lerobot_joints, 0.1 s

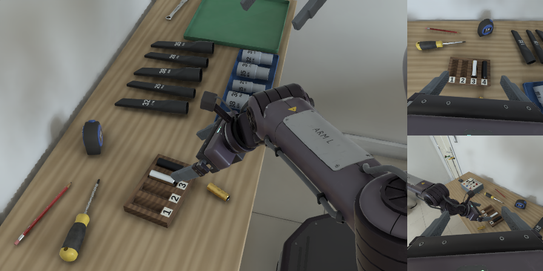R joints 72 43 -44 139 -67 -16 -56, 403 43 389, 45 77 -46, 82 -56 -13, 110. L joints 102 63 -121 127 -36 -41 -52, 511 191 138, 69 -10 -72, -15 -99 0, 110. Torso joints 731. Camera 354 698 758, 17 -66 -73, -97 -26 0
{"right_j1.pos": 71.5, "right_j2.pos": 43.1, "right_j3.pos": -44.3, "right_j4.pos": 138.5, "right_j5.pos": -66.5, "right_j6.pos": -15.6, "right_j7.pos": -56.4, "right_grip.pos": 100, "left_j1.pos": 101.6, "left_j2.pos": 63.0, "left_j3.pos": -121.4, "left_j4.pos": 127.5, "left_j5.pos": -36.4, "left_j6.pos": -41.0, "left_j7.pos": -52.0, "left_grip.pos": 100, "t1.pos": 730.8}

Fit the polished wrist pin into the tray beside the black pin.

{"done": true}
